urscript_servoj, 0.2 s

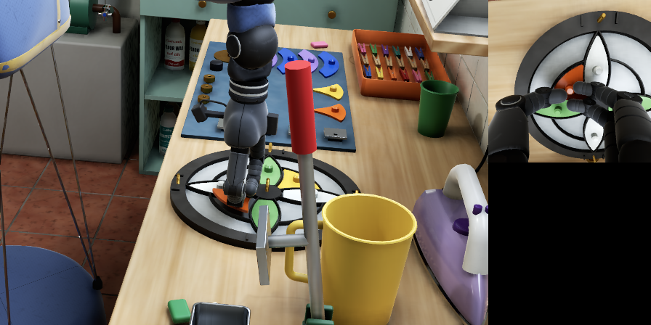R joints 116 59 -125 109 -74 8 47, 693 -450 867, 0 0 -100, 0 100 0, 4, tips 0 -16 159, 15 15 161, -15 6 158. Torso joints 613. Base. Camera 869 -1579 1522, -14 88 -46, 98 19 7
servoj([2.0255, 1.0277, -2.1811, 1.9065, -1.2993, 0.1416, 0.8287])
rq_move(249)
set_thumb([0.000, -0.016, 0.159])
set_index([0.015, 0.015, 0.161])
set_middle([-0.015, 0.006, 0.158])
set_torso([0.613])
set_base([0.000, 0.000, 0.0000])

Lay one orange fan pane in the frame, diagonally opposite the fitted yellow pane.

servoj([2.0165, 1.0276, -2.1816, 1.9015, -1.2934, 0.1370, 0.8293])
rq_move(255)
set_thumb([0.000, -0.011, 0.155])
set_index([0.015, 0.007, 0.157])
set_middle([-0.015, 0.006, 0.157])
set_base([0.000, 0.000, -0.0003])
